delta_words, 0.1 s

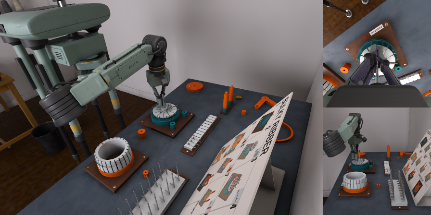R -53 434 702, -2 100 4, 93 1 37, 1. Base. Camera 516, -6 55 83, 99 11 0

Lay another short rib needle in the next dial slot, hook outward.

R down 2 close 1 B500500500
